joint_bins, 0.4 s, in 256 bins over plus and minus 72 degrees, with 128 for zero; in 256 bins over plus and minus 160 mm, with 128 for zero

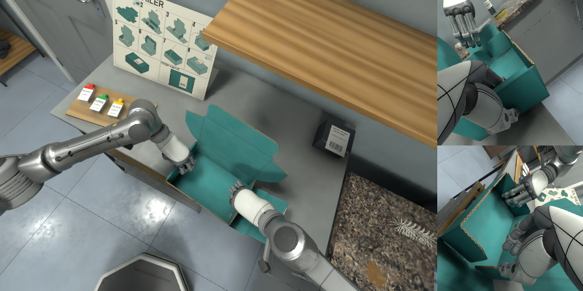R joints 99 77 -132 115 -21 -3 80, 596 -249 101, 40 -11 -91, 30 95 2, 21, tips 15 31 134, 24 67 135, 6 68 135, -12 69 131. L joints 57 25 -45 80 92 -77 -54, 645 -13 29, -3 -10 -99, 28 96 -10, 3, tips 18 -45 132, 26 -64 135, 6 -65 134, -11 -65 131. Torso joints 771. Base. Camera 452 -132 738, 41 2 -91, 31 -94 12

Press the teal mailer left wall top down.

128 123 129 147 145 96 149 77 128 128 128 128 130 128 128 129 128 128 129 128 128 128 128 128 128 128 128 0 128 128 128 128 128 128 128 128 128 128 129 128 128 128 128 128
